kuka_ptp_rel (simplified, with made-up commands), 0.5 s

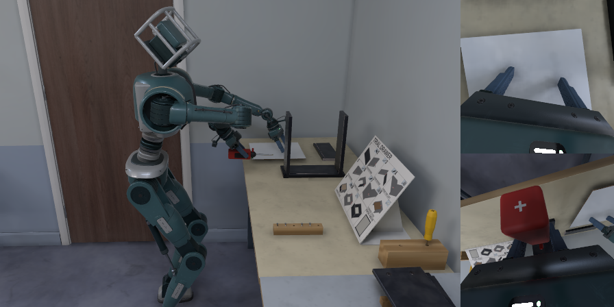R joints 82 -10 -113 101 41 -91 -58, 386 108 109, 67 0 -74, 2 100 1, 42. L joints 64 50 -84 61 -91 40 -13, 620 378 35, 46 -18 -87, -35 -94 1, 90. Torso joints 401. Base. Camera 258 -1728 829, 3 93 -36, 100 -3 -1

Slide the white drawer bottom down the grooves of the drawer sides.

R: PTP_REL {A1 -0.04, A2 -0.05, A3 0.06, A4 -0.55, A5 0.18, A6 0.37, A7 -0.43}
R: GRIP(32.0)
L: PTP_REL {A1 -2.04, A2 -2.42, A3 0.49, A4 -4.07, A5 1.52, A6 -1.56, A7 -2.88}
